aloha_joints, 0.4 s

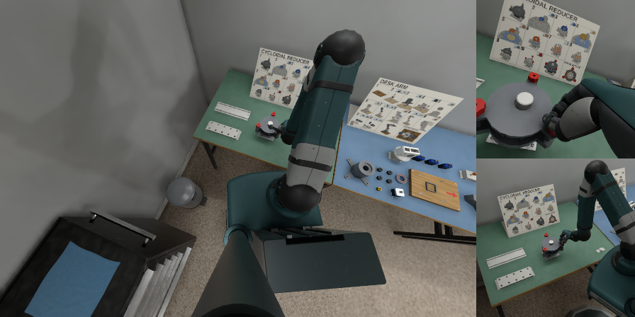R joints 17 51 137 -50 31, 467 -93 125, 23 25 -94, 75 -66 1, 0, tips 25 47 119, 19 57 124, 2 64 124. Torso joints 801. Base. Camera -2 171 926, 36 -2 -93, -7 -100 0
[0.300, 0.884, 2.395, -0.870, 0.542, 0.00, 0.025, 0.047, 0.119, 0.019, 0.057, 0.124, 0.002, 0.064, 0.124, 0.801, 0.000, 0.000, 0.000]

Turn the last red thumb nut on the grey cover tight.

[0.309, 0.880, 2.412, -0.876, 0.549, 0.00, 0.021, 0.064, 0.111, 0.020, 0.040, 0.115, 0.004, 0.053, 0.120, 0.801, 0.000, 0.000, 0.000]
